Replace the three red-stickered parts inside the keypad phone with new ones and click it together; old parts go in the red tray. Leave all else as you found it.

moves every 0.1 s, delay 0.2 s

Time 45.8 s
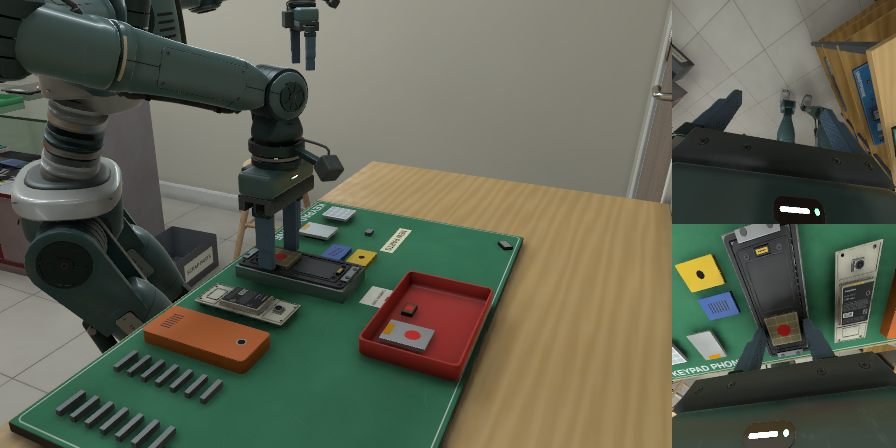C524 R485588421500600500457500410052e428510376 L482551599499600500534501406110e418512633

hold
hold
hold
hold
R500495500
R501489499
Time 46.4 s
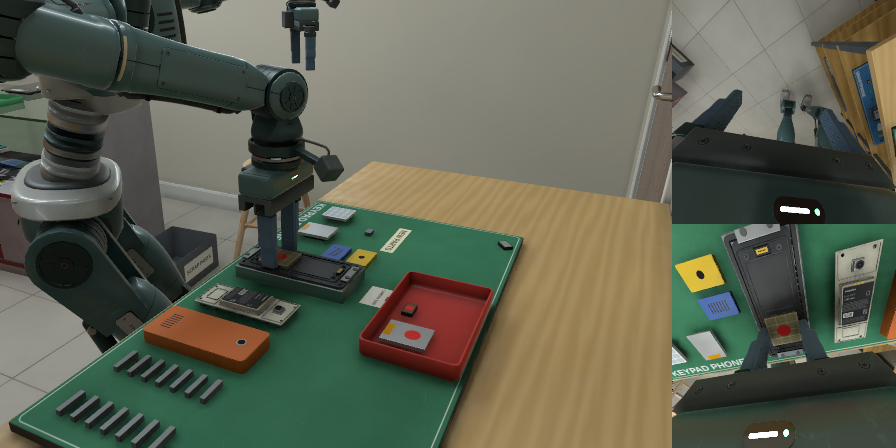C524 R485588421500600500457500410041e428510376 L482551599499600500534501406110e418512633

R506486497
R514488493
R526493487
R537497482
R543500479
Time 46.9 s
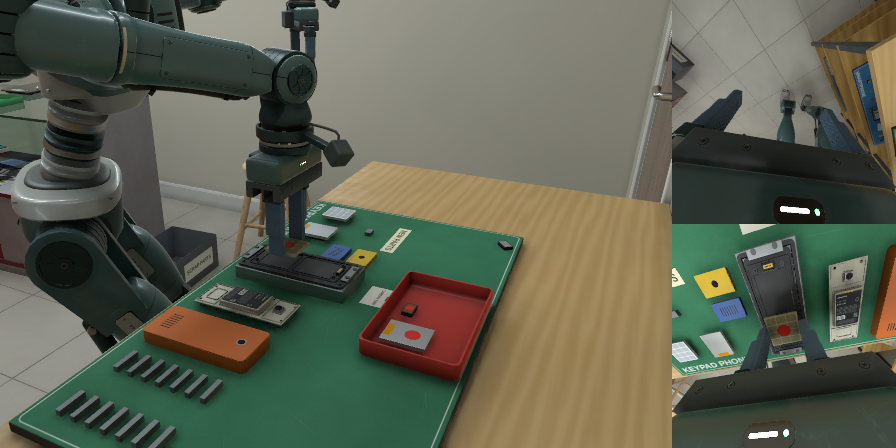C524 R489582419500600500457500409041e428511376 L482551599499600500534501406110e418512633

R545501478
R544500478
R545500478
R545500477
R544501477
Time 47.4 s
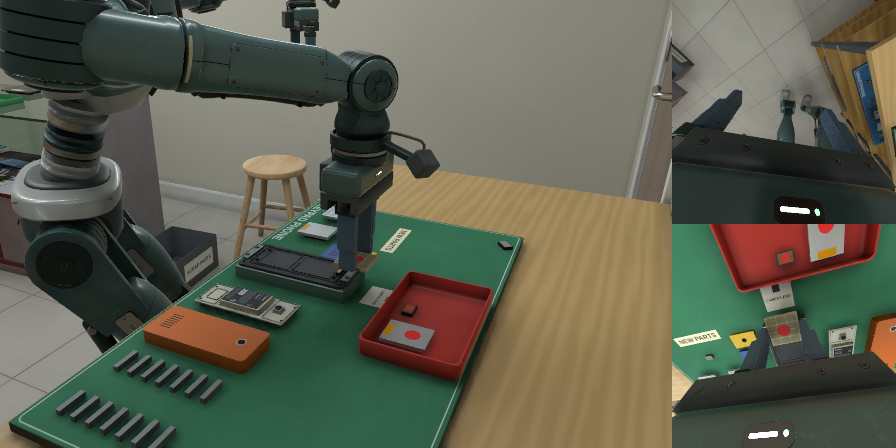C524 R512582408499600501457500410041e443513378 L482551599499600501534501406110e418512633

R541501480
R536502482
R523507488
R511512494
R504509497
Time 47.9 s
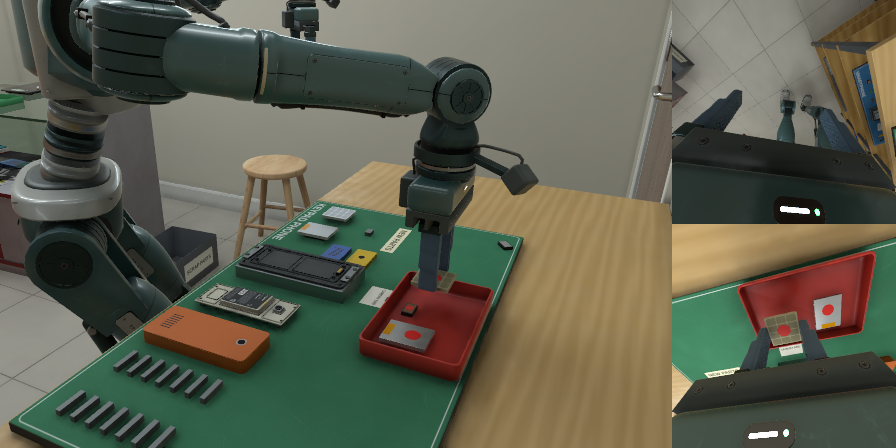C524 R534583397499600501457501410041e459517383 L482551599499600501534501406110e418512633

R501503499
hold
hold
hold
R500505500
R500510500
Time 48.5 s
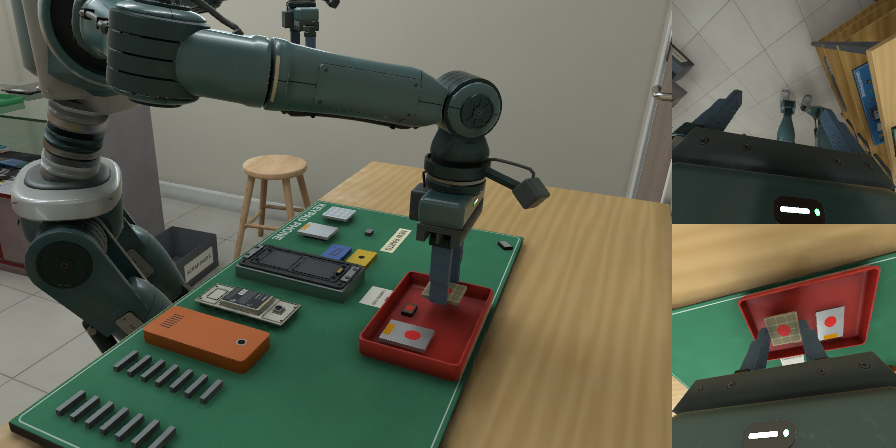C524 R535586396500600500457500410041e462517384 L482551599499600500534501406110e418512633

R500513500
R499513500
R500509500
R500505500
R500503500
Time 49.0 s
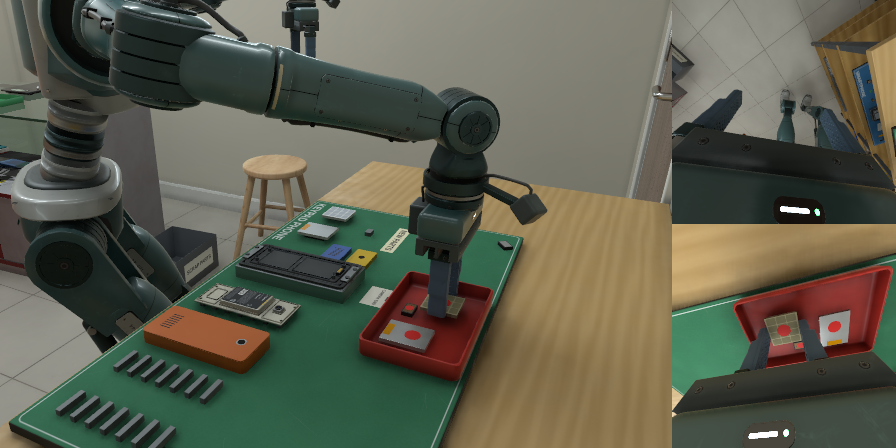C524 R535590396500600500458500409041e463518385 L482551599499600500534501406110e418512633

hold
hold
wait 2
R500501500500500500510
R500501500500500500509
hold
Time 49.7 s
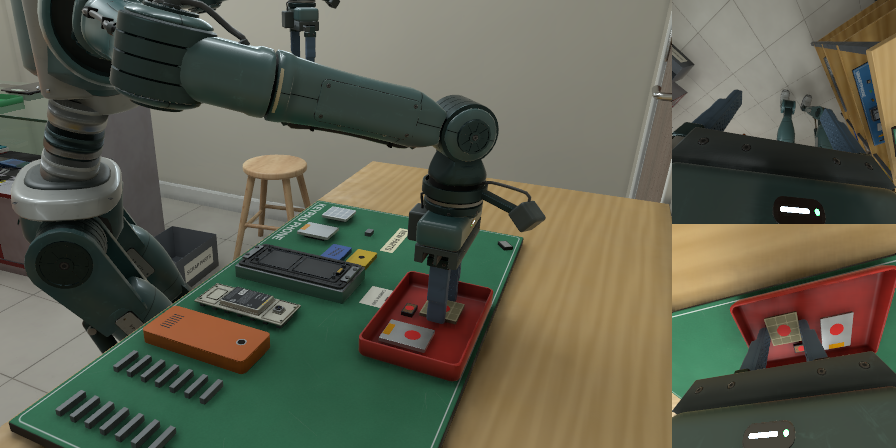C524 R535592396500600500457500410041e463518385 L482551599499600500534501406110e418512633

hold
R500497500
R500493500
R500487501
R499482503
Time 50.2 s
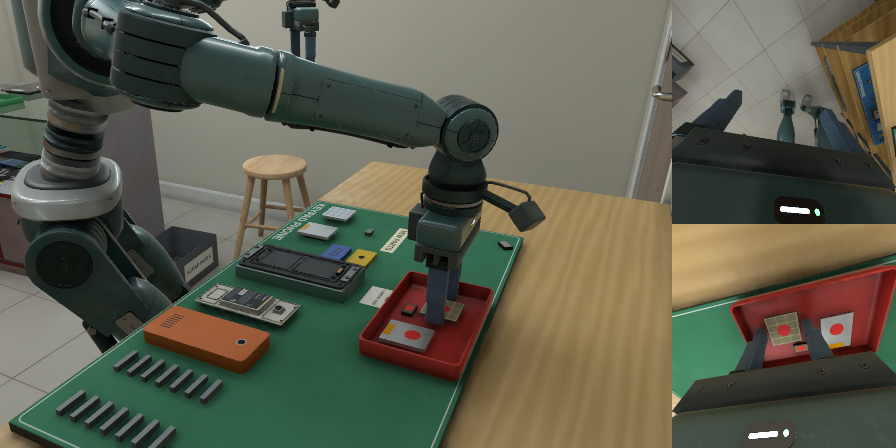C524 R535591396500600500457500409050e463518385 L482551599499600500534501406110e418512633

R495484511500500500503
R490491524
R486497536
R482500543
R480500547
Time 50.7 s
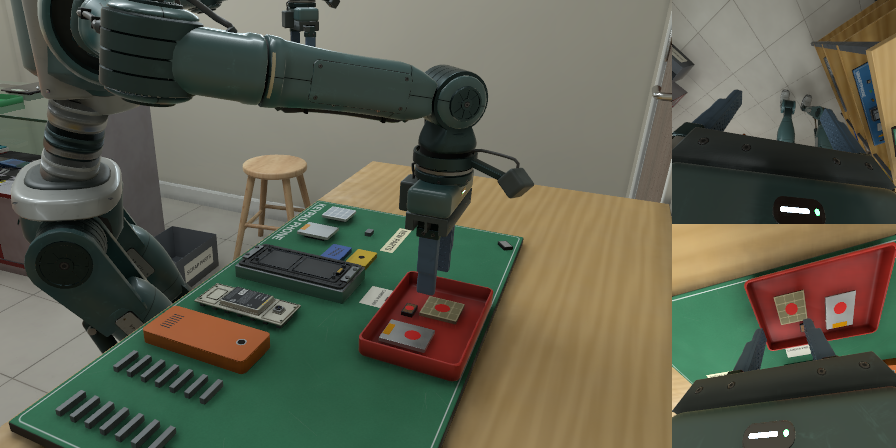C524 R532585403500600500458500409053e461517384 L482551599499600501534501406110e418512633

R480500549
R480500549
R480500548e510500504
R480500548e513500506
R480500549e518500508
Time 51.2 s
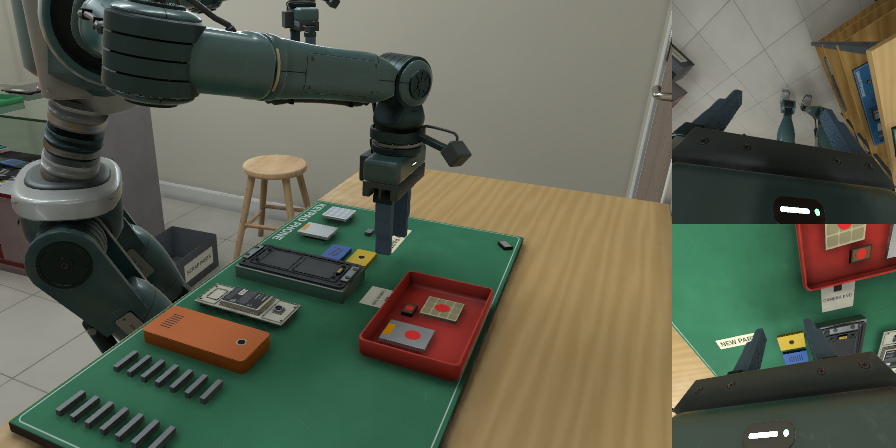C524 R521585429500600500457500410053e461517384 L482551599499600501534501406110e418512633

R480500549
R481500549
R480501547
R481500545
R486503536501500500500
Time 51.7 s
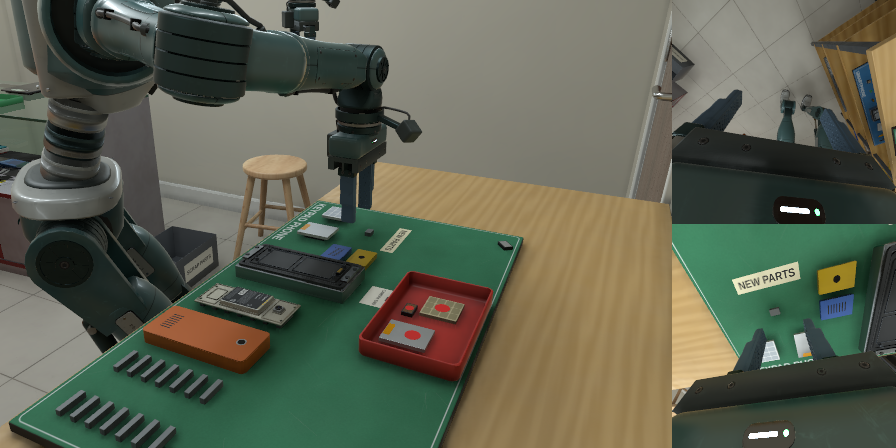C524 R510585455500600500458500409053e471518390 L482551599499600501534501406110e418512633

R491510522
R496513510
R499509503
hold
hold
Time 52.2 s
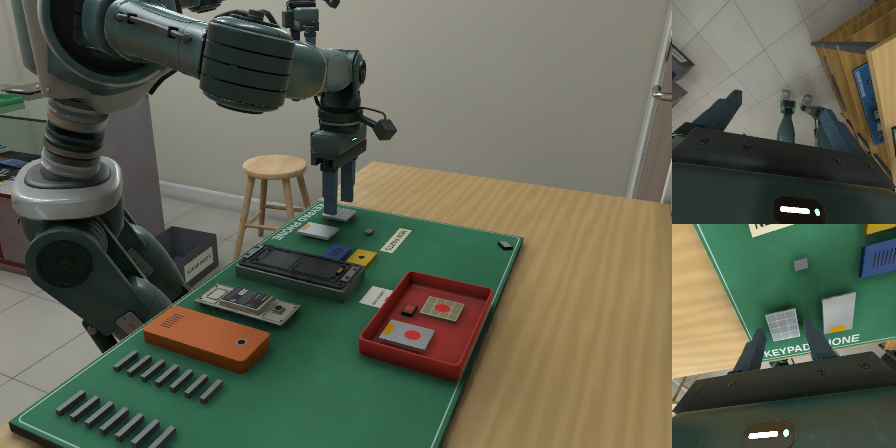C524 R504588468500600501458501409053e480522398 L482551599499600501534501406110e418512633

hold
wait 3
R500503500
R500506500
R500506500
R500504500
